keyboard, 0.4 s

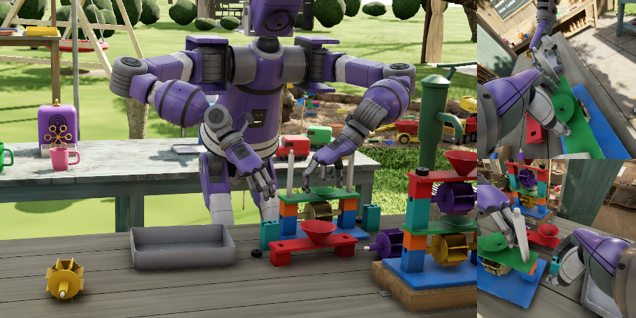R 85 528 1691, 38 91 14, 36 0 -93, 44, tips 15 17 124, 24 76 125, 7 76 125, -10 40 66. L 244 521 1738, -4 99 10, 91 0 41, 86, tips 15 4 124, 24 -97 126, 6 -97 125, -10 -40 66. Base. Camera 665, 1 25 97, 100 -4 0

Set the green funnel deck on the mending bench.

L> a1 f9 w1 x15 thumb 0 -8 0 index 0 7 0 middle 0 7 0
